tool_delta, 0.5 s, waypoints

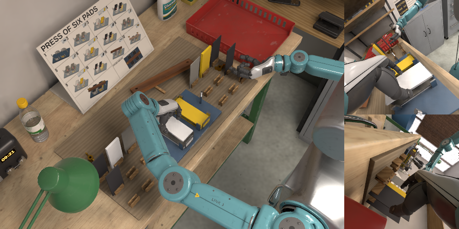R 248 1123 986, -77 18 61, -62 0 -78, 39, tips 15 9 124, 15 84 126, 6 44 74. L -4 1121 709, 15 98 -9, -62 2 -78, 33, tips 15 -14 125, 15 -79 126, 7 -45 63. Base. Camera 2107, 0 83 55, 100 0 0

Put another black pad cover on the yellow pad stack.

R500499511498502500500t500499500i500500500m500500500 L500500506500498497485t500493499i500507499m500500500 B500499500
